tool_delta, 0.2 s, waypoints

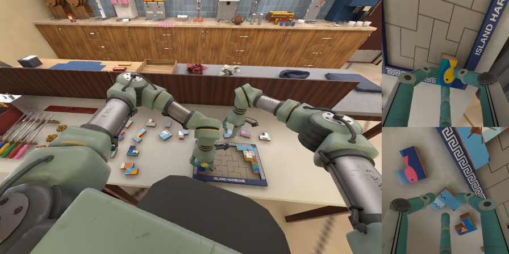R 225 545 452, 0 100 0, -93 0 -37, 43, tips 0 -29 147, 26 15 147, -26 15 147. L 53 543 260, 1 100 0, 64 0 -77, 30, tips 0 23 146, 20 -11 146, -20 -12 146. Base. Head 19 48. Camera 588, 0 75 66, 100 0 0

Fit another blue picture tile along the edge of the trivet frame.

R500501520500500499499t500500500i499499500m500500500 L499500513500500500486t500489495i487510493m513508494 B501500499 E500500
